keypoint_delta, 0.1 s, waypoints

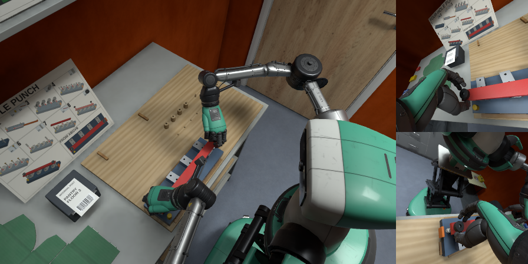R 135 849 552, 0 100 -2, 33 -1 -94, 34, tips 15 23 124, 24 72 125, 6 72 125, -10 40 66, -22 39 60. L -38 848 299, 0 100 1, 97 1 -23, 34, tips 15 -22 125, 24 -72 126, 6 -71 126, -10 -40 66, -21 -39 59. Base. Camera 1813, 7 83 56, 100 -8 0

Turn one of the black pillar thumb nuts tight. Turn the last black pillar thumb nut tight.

R499500499467499479535500527t500500500i500500500m500500500l500500498 L499500502495501535506501457t500501500r500501499l500500500 B501501501
